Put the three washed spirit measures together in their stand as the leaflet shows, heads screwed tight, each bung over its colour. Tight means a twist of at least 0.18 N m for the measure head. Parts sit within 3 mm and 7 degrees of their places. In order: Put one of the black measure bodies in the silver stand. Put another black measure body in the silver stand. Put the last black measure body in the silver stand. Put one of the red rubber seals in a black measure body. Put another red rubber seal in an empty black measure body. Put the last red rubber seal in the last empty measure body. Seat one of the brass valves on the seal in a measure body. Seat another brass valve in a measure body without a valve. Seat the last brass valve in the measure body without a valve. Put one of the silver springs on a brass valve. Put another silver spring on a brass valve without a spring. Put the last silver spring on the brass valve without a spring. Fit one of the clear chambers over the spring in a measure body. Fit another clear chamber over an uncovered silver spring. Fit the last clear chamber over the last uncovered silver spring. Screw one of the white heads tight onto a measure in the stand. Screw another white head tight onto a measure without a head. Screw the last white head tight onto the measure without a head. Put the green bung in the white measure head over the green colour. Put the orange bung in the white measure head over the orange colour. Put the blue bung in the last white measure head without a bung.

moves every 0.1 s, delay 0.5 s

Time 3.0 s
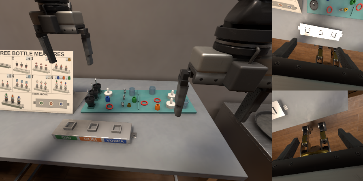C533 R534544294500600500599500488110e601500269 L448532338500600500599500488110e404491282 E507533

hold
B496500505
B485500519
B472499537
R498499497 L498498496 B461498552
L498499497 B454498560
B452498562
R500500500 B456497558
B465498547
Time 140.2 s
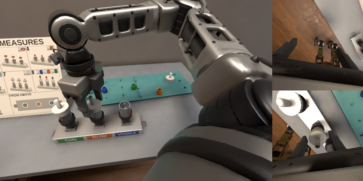C540 R465570312500600500503500600060e530515344 L380529252500600500567500574110e399488184 E453541

R500501500500441500500
R500500500500441500500
R500500500500441500500e500505501
R500500500500441500500
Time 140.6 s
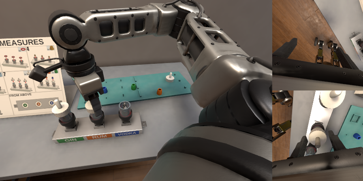C540 R465570312500600500424500565060e529517345 L380529252500600500567500574110e399488184 E453541

R500500500500441500500e500504501
R500500500500442500500
R500500500500442501500e500503500
R500500500500441501500
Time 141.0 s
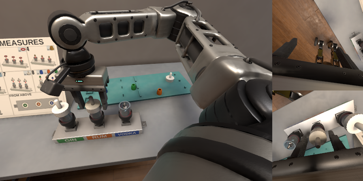C540 R465570312500600500402500481060e529520345 L380529252500600500567500574110e399488184 E453541

R500500500501445500479
R500500500501466500500
R500500500500492500500
R500500500499523500500e502497500
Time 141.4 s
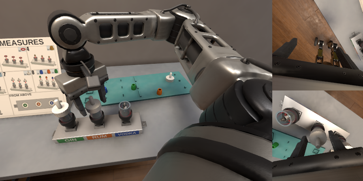C540 R465570312500600500464500407060e529521345 L380529252500600500567500574110e399488184 E453541

R500500500499548500500
R500500500500558500500e500494499
R500500500500559500500
R500500500500559500500
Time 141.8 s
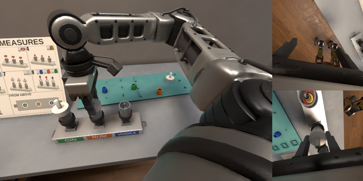C540 R465570312500600501514501401044e528523346 L380529252500600500567500574110e399488184 E453541

R500500500500559500500e501494499
R499500500500559500500
R500500500500559500500
R500500500500558500500e501494499
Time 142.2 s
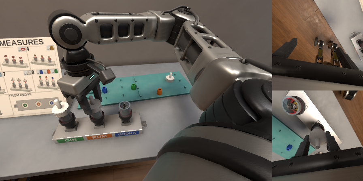C540 R465570312500600500448500415044e529521345 L380529252500600500567500574110e399488184 E453541

R500500501500558500500
R500500501501559500500
R500500501501559500500e501493499
R500500500500559500500
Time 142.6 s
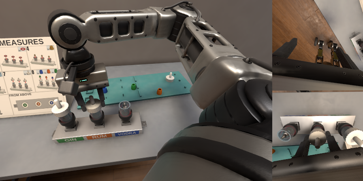C540 R465570312500600500401500488044e529519345 L380529252500600500567500574110e399488184 E453541

R500500500500559500500
R500500501501559500500e500493498
R500500501501559500500
R500500501500559500500
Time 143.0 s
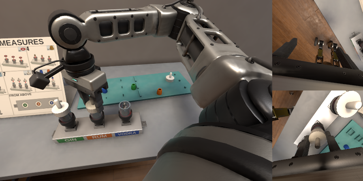C540 R465570312500600500428500570044e529516344 L380529252500600500567500574110e399488184 E453541

R500500501500559500500e500492498
R500500500500559500500
R500500500501559500500
R501500500501559500500e501492498
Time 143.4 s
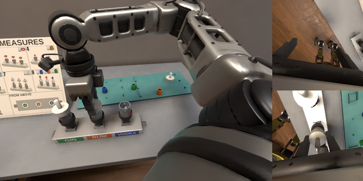C540 R465570312500600500510500600044e530514344 L380529252500600500567500574110e399488184 E453541

R501500501500559500500
R500500501500559500500
R500500500500555499500e499493498
R500500500500534499500
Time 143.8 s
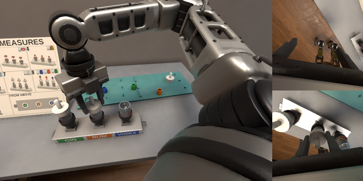C540 R465570312499600500584501554044e530512343 L380529252500600500567500574110e399488184 E453541

hold
R501500500
R501500500500500500500
hold
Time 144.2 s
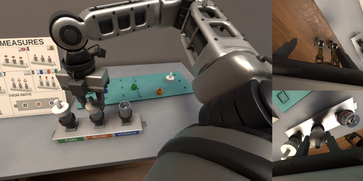C540 R465570312499600500595501469044e530509342 L380529252500600500567500574110e399488184 E453541

R500500500500496499516
R500500500500475499500
R500500500500453500500e500503501
R500500500500443500500
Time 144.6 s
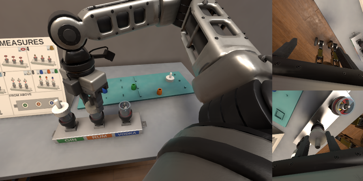C540 R465570312500600500587500451044e530508342 L380529252500600500567500574110e399488184 E453541

R500500500501441500500
R500500500500442500500
R500500500500442500500e500505501
R500500500500441500500
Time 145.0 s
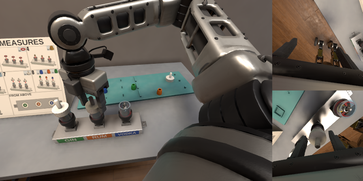C540 R465570312500600500597500475060e530509343 L380529252500600500567500574110e399488184 E453541

R500500500500441500500
R500500500501441500500e499504501
R500500500501441500500
R500500500500441499500
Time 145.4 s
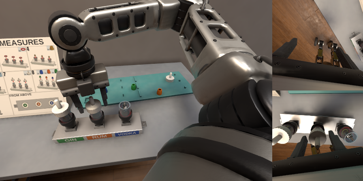C540 R465570312500600500580500559060e530512343 L380529252500600500567500574110e399488184 E453541

R500501500500441499500e500505502
R500501500500441500500
R500500500500442500500
R500500500501442500500e500504501
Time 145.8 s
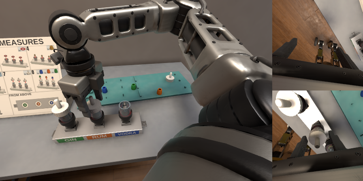C540 R465570312499600500503500600060e530514344 L380529252500600500567500574110e399488184 E453541

R500500500500441500500
R500500500500441500500
R500500500500441500500e500504501
R500500500500441500500
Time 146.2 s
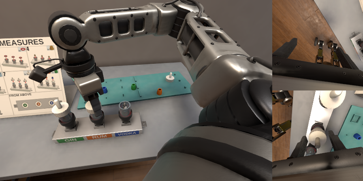C540 R465570312500600500424500565060e529518345 L380529252500600500567500574110e399488184 E453541

R500500500500441500500
R500500500500441500500e501503501
R500500500500442500500
R500500500500442500500
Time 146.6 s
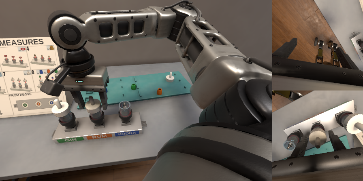C540 R465570312500600500402500481060e529519345 L380529252500600500567500574110e399488184 E453541

R500500500500445500479
R500500500500466500500
R500500500500492500500e501497500
R500500500500523500500
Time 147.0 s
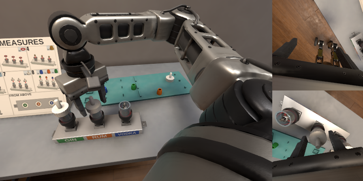C540 R465570312500600500463500407060e529521345 L380529252500600500567500574110e399488184 E453541

R500500500500548500500
R500500500500558501500
R500500500500559501500e502494499
R500500500500558500500
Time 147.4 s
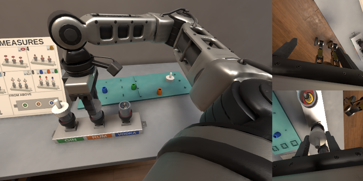C540 R465570312500600500513500401044e528523345 L380529252500600500567500574110e399488184 E453541

R499500500500559500500
R499500500500559500500e500494499
R500500500500559500500
R500500501500559501500
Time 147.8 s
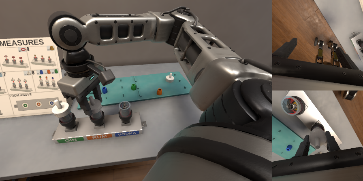C540 R465571312500600500447500415044e529521345 L380529252500600500567500574110e399488184 E453541

R500500501500559500500e501495499
R500500501501559500500
R500500500501559500500e500492498
R500500500500559500500
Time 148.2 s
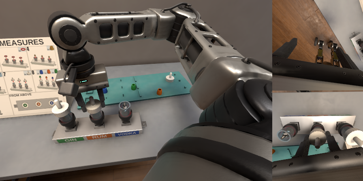C540 R465570312500600500401500488044e529519345 L380529252500600500567500574110e399488184 E453541

R500500501500559500500
R500500501500558500500e500492498
R500500501501559500500
R500500500501559500500
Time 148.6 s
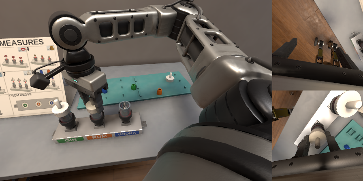C540 R465570312500600500429500570044e530516345 L380529252500600500567500574110e399488184 E453541

R500500501501559500500
R500500501500559500500e500493498
R500500501500559500500
R501500500500558500500
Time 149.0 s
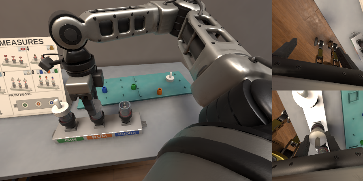C540 R465571312500600500521500598044e530514344 L380529252500600500568500574110e399488184 E453541

R501500500500558499500e499492497
R500500500500559499500
R500500500500555499500
R501500500500534500500
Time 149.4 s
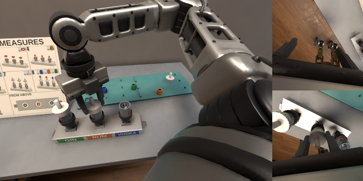C540 R465571312499600500590501544044e530512343 L380529252500600500567500574110e399488184 E453541

R501500500500512500500
hold
hold
R500500500500475499516e499500500
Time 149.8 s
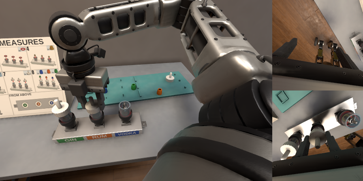C540 R465571312500600500595500469044e530509342 L380529252500600500567500574110e399488184 E453541

R500500500500450499500
R500500500500442500500
R500500500500442500500e499506502
R500500500501441500500
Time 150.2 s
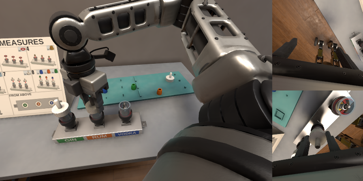C540 R465571312499600500587501451044e530509342 L380529252500600500567500574110e399488184 E453541

R500500500501441500500
R500501500500441500500e500505501
R500500500500441500500
R500499500500442500500
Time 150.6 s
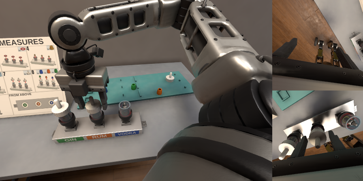C540 R465570312500600500598500519060e530511343 L380529252500600500567500574110e399487184 E453541

R500500500500442499500
R500501500501441499500e498503501
R500500500501441500500
R500500500500441500500
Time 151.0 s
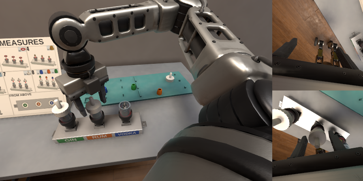C540 R465571312499600500546500589060e530513344 L380529252500600500567500574110e399488184 E453541

R500500500500441500500e500505501
R500500500500441500500
R500500500500441500500
R500500500500442500500e500504501
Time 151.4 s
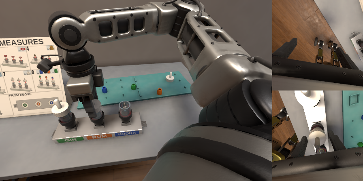C540 R465571312500600501460499592060e529516344 L380529252500600500567500574110e399488184 E453541

R500500500500442500500
R500500500501441500500
R500500500501445500476e498503500
R500500500500466500500
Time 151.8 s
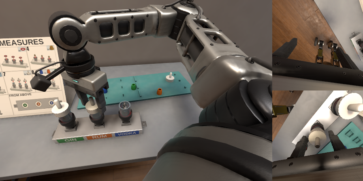C540 R465571312500600500403500526060e529519345 L380529252500600500567500574110e399488184 E453541

R500500500500493500500
R500500500500523500500
R500500500500547500500
R500500500500557500500e501493499
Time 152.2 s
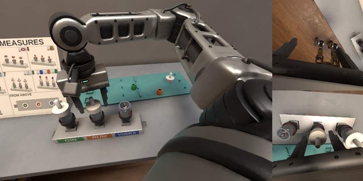C540 R465571312500600500419500441055e529521345 L380529252500600500567500574110e399488184 E453541

R500500500500559500500
R500500500500559500500
R500500500500559500500e500495499
R500500500500559501500
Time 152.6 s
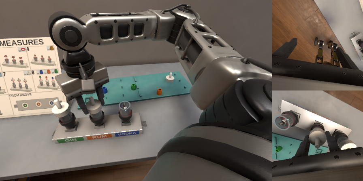C540 R465571312500600501416500446044e529521345 L380529252500600500567500574110e399488184 E453541

R500500500500559501500
R500500500500559500500e501494499
R499500500500559500500
R500500500500558500500
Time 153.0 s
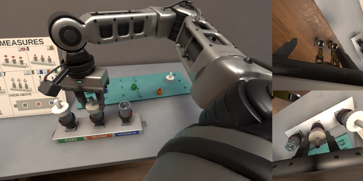C540 R465571312500600500410500543044e529518345 L380529252500600500567500574110e399488184 E453541

R500500501500558501500e502493498
R500500501500559501500
R500500500500559500500
R500500500500559500500e500492498
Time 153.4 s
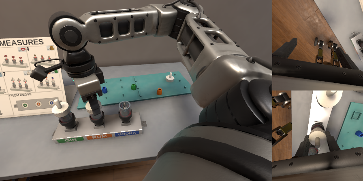C540 R465571312500600500477500597044e529516344 L380529252500600500567500574110e399488184 E453541

R500500500500559500500
R500500500500559500500
R500500501500557500500
R500500500500486500500e500501500
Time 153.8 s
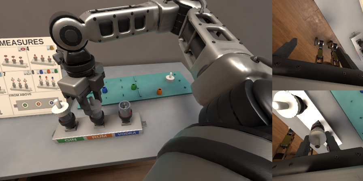C540 R465571312499600500552501585044e530513344 L380529252500600500567500574110e399488184 E453541

hold
hold
hold
hold
